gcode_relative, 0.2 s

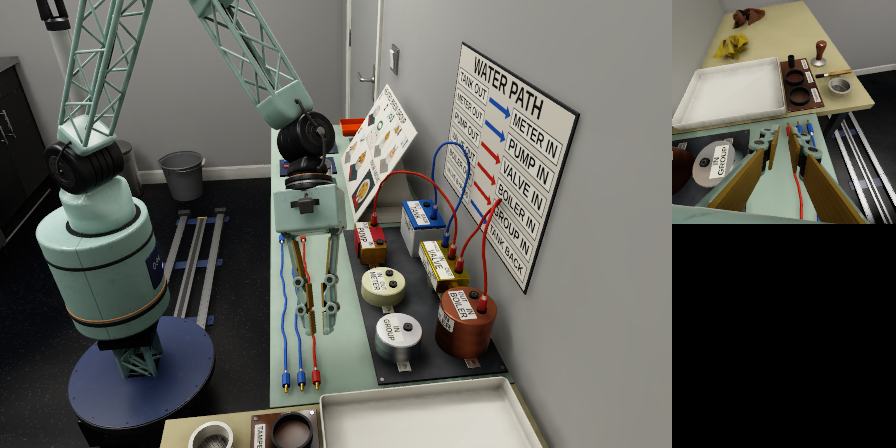R 594 -576 100, 0 -64 -77, -96 23 -18, 20. Camera 554 -1172 701, 10 83 -55, 99 -12 0

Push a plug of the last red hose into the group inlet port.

G91 G1 X-6.2 Y-18.9 Z-7.0 A-5.4 B4.6 C3.2 S19.8
